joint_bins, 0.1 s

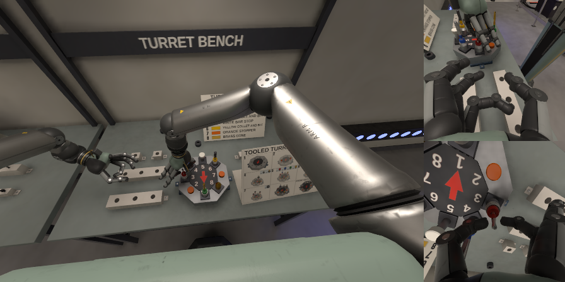R joints 96 -7 -116 84 -61 10 61, 463 106 138, -3 5 -100, -51 86 6, 19, tips 0 -19 129, 23 97 134, 0 17 131, -23 99 133. L joints 89 64 -120 77 -59 68 90, 446 330 198, -22 -86 -46, -97 26 -1, 36, tips 0 28 145, 23 -51 147, 0 -26 146, -23 22 97. Torso joints 849. Base. Head -5 50. Camera 132 -3 751, 64 -6 -77, -9 -100 0

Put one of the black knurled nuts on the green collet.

128 129 128 129 128 128 128 37 128 128 128 128 128 128 128 128 128 128 128 128 128 128 128 128 128 128 128 73 128 128 128 128 128 128 128 128 128 128 128 128 128 128 128 128 128 128
